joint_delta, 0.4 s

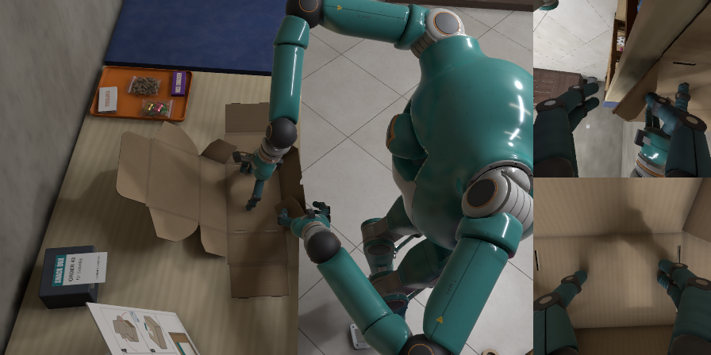R joints 113 37 -110 100 -106 56 3, 508 -44 21, 32 -2 -95, 3 -100 3, 100, tips 0 -59 146, 12 58 147, -12 59 146. L joints 53 66 -58 123 -90 35 57, 379 53 49, 8 -78 -62, 100 10 0, 65, tips 0 42 146, 12 -40 146, -12 -41 147. Torso joints 451. Base. Camera 552 753 1171, -7 -58 -81, -100 5 4

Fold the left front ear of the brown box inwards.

R496491495491500504500499t500500500i500500500m500498501 L472557557468649531356499t500500500i500500500m500500500 B500500500
